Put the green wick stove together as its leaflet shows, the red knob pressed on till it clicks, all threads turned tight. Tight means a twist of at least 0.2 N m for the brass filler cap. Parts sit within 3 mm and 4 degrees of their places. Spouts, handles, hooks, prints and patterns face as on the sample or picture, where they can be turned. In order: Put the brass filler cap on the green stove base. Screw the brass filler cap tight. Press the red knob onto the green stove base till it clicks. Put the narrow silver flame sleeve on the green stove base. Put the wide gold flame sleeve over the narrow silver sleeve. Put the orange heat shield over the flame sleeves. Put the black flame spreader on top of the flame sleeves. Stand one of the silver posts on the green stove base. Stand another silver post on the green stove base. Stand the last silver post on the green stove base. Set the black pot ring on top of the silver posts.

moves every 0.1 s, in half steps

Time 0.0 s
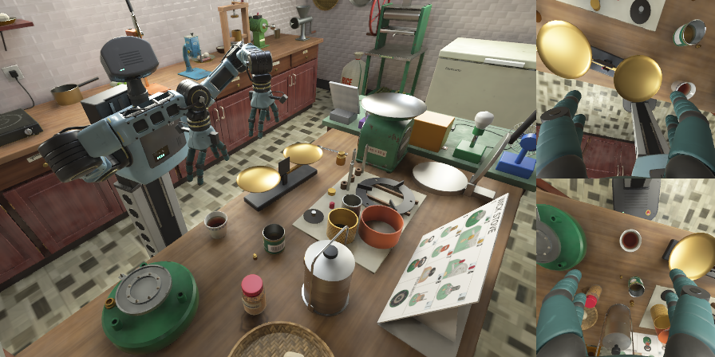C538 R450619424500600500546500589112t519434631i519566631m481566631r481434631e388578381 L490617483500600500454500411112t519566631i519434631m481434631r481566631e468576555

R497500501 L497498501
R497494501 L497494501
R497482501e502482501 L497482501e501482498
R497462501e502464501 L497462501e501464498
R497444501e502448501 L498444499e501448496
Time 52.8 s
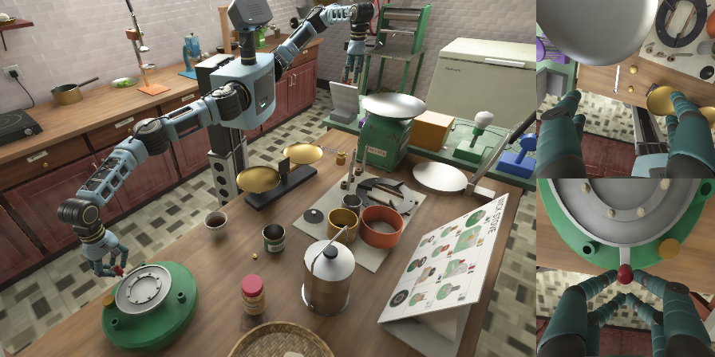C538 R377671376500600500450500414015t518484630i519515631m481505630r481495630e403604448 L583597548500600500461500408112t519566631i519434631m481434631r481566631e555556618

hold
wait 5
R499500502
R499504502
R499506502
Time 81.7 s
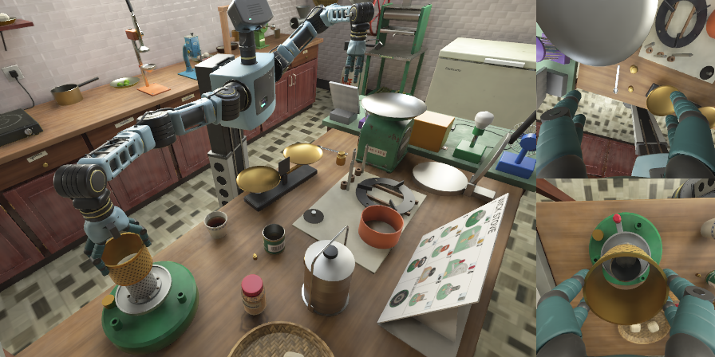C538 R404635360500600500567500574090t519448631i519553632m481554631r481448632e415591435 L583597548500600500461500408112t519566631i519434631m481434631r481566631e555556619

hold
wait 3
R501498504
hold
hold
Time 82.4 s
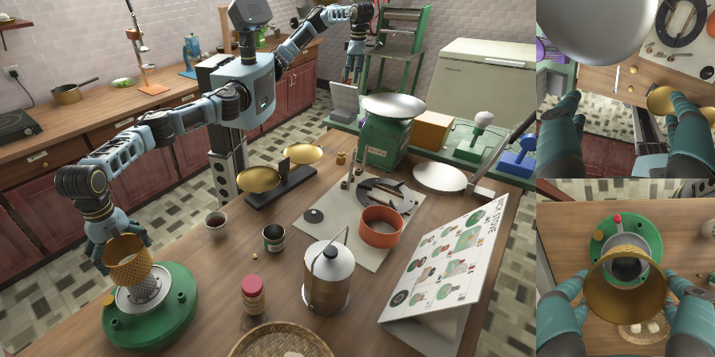C538 R404635360500600500567500574090t519448631i519553632m481554631r481448632e415591435 L583597548500600500461500408112t519566631i519434631m481434631r481566631e555556619

hold
R501506504
R501520504t499515501i501480501m501479501r501521501
R501542504
R501562504
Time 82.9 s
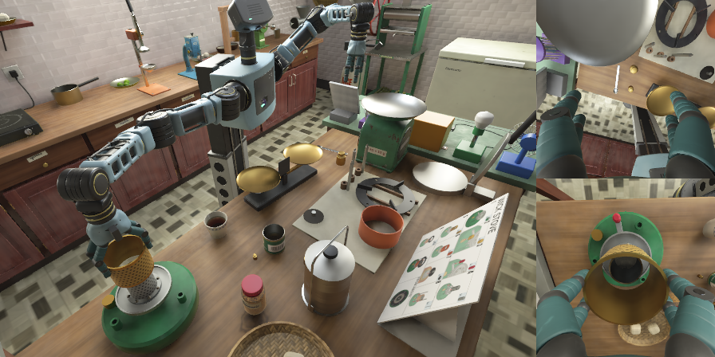C538 R405638360500600500567500574090t519448631i519554631m481554631r481448632e414592435 L583597548500600500461500408112t519566631i519434631m481434631r481566631e555556619

R501576504
R501580504
R499568504
R499550504
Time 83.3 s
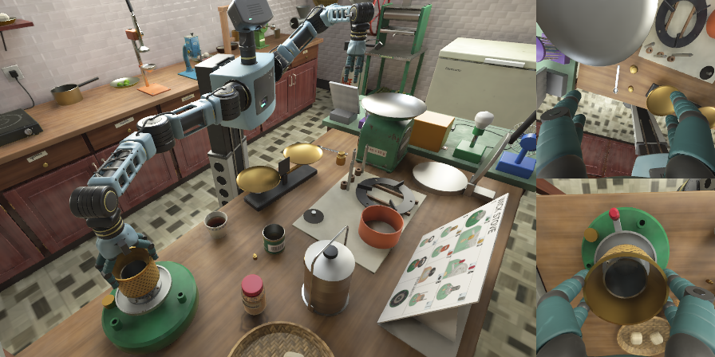C538 R405650360500600500567500574090t519448631i519554631m481554631r481448632e413596436 L583597548500600500461500408112t519566631i519434631m481434631r481566631e555556619

R499530504
hold
hold
hold
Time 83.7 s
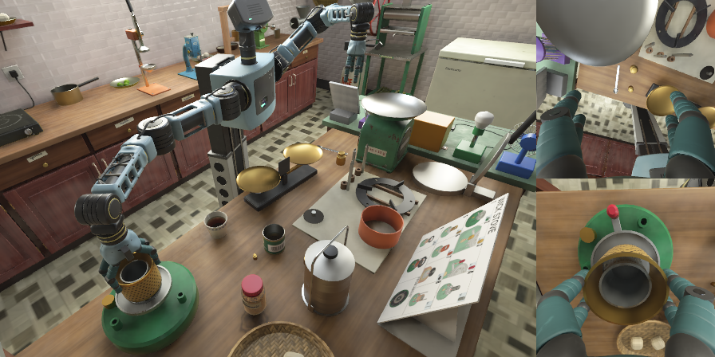C538 R405654360500600500567500574090t519448631i519554631m481554631r481448632e413597436 L583597548500600500461500408112t519566631i519434631m481434631r481566631e555556619

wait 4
R499498504
R497502503
R497506503
R497510501
R499512502
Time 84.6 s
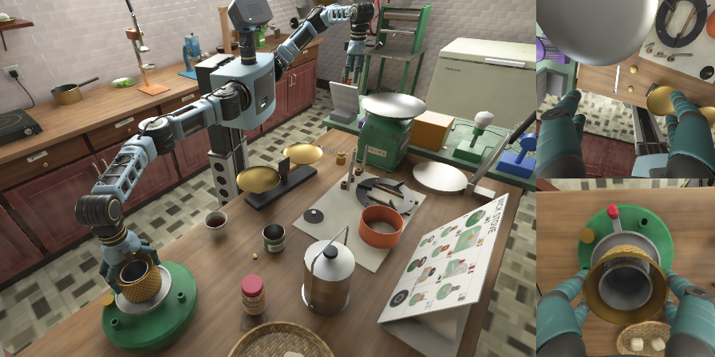C538 R405655360500600500567500574090t519448631i519554631m481554631r481448632e413597436 L583597548500600500461500408112t519566631i519434631m481434631r481566631e555556619

R499510502
R499510504
R499510504
R499510504
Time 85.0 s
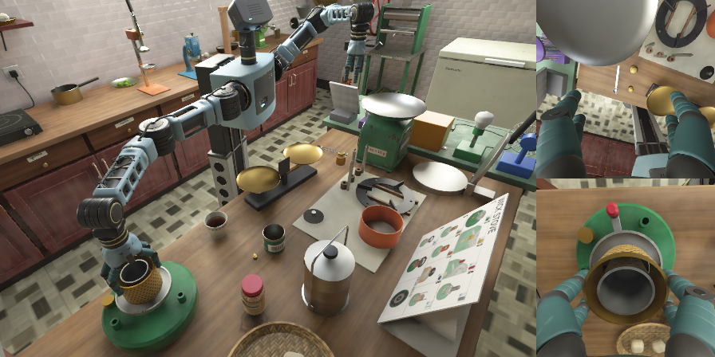C538 R405657360500600500567500574090t519448631i519554631m481554631r481448632e413598436 L583597548500600500461500408112t519566631i519434631m481434631r481566631e555556619

R499510504
R499508502
hold
hold
